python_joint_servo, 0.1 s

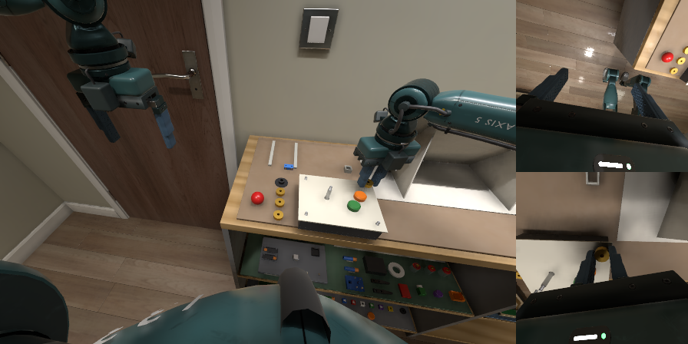R joints 97 42 -100 93 -85 85 -145, 495 -204 74, -1 0 -100, 26 -97 0, 24. L joints -23 131 33 111 125 -80 38, 394 289 217, 0 0 -100, 0 -100 0, 110. Torso joints 306. Base. Camera 110 13 437, 71 12 -69, 16 -99 0
right.servo_j([1.695, 0.735, -1.742, 1.628, -1.477, 1.486, -2.523])
right.gripper.move(0.024)
left.servo_j([-0.408, 2.278, 0.571, 1.942, 2.190, -1.394, 0.658])
left.gripper.move(0.110)
torso.move(0.306)
base.move(0.000, 0.000, 0.000)

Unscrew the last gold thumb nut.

right.gripper.move(0.039)
